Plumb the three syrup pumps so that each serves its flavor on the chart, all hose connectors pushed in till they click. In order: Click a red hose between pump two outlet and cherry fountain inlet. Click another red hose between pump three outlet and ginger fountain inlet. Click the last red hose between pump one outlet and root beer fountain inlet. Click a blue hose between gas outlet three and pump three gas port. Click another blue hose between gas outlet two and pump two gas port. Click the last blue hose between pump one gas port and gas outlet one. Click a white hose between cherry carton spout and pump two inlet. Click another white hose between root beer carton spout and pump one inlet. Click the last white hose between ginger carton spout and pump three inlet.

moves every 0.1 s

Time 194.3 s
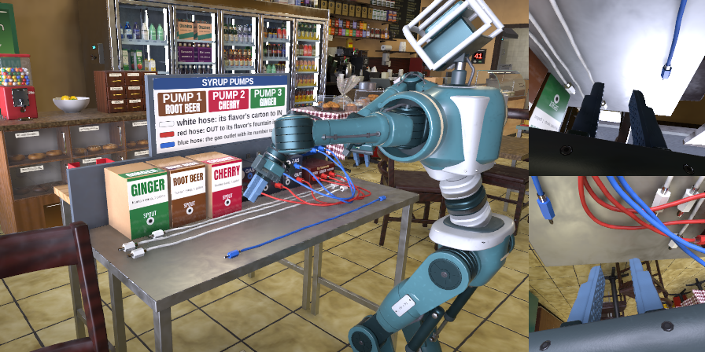C516 R601603647531582548416500554028e642525655 L490604537449582475545500411029e519544478

R517519475500514500500 L491514461500486500500
R519527470500511500500 L491522459500488500500
R519532470500510500500 L492530462500490500500
R516534475500509500500 L493534469500491500500
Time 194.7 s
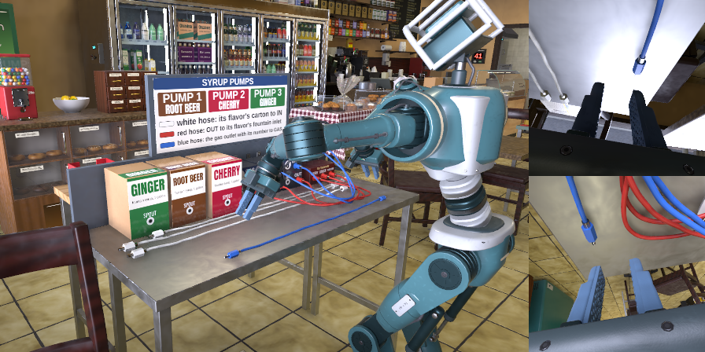C516 R608611636538582542426500567028e638533655 L487612522454582466560500420029e524546469

R512528483500507500500e491517497 L495528479500493500500
R507517490500505500500 L498518487500495500500e499501501
R504507495 L499509494
R501503498
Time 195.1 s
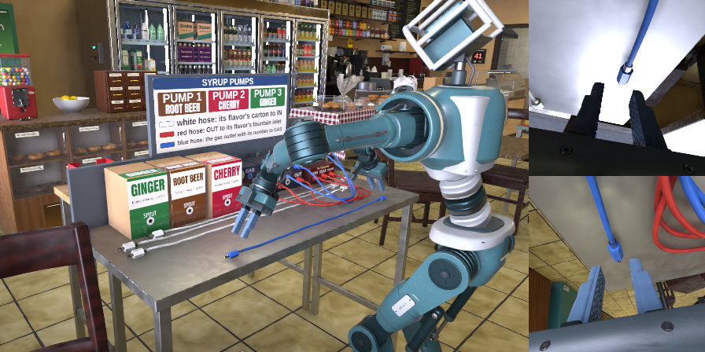C516 R613622629542582539433500574028e635538654 L485622513457582462567500426029e524546468

hold
L500499501500500500500
R501500501500500500494 L500500500500500500494
R504505504 L500506495
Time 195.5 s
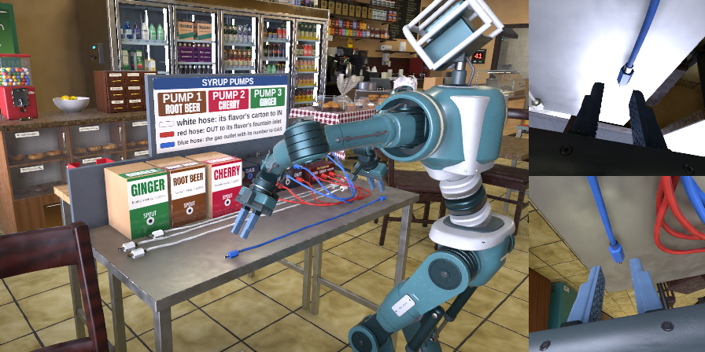C516 R613622629542582539433500574028e635538654 L485622514457582462567500426029e524546469

R508512508 L499512490500499500500
R513519511 L495519487
R515523512 L492523487
R511520510 L492519490
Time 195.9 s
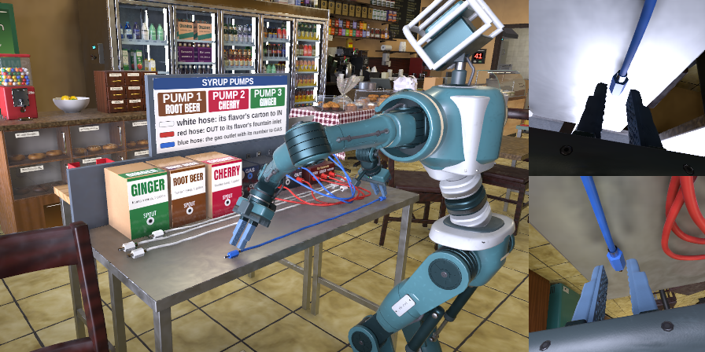C516 R618629634542582539433500574022e639542656 L483630508458582461568500426023e525547468

R507513507500501500500 L494513494
R504506503 L497506497
R501502501500500500500 L499502499
hold
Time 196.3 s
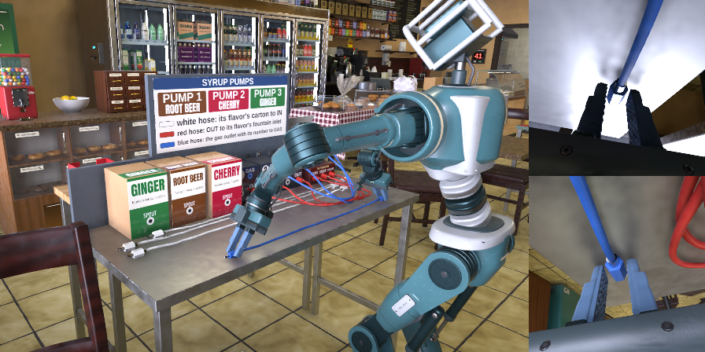C516 R620633636543582539433500574022e640544657 L481633507458582461568500426023e524548468

hold
R500500500500500500478 L500499500500500500478
hold
L500500500
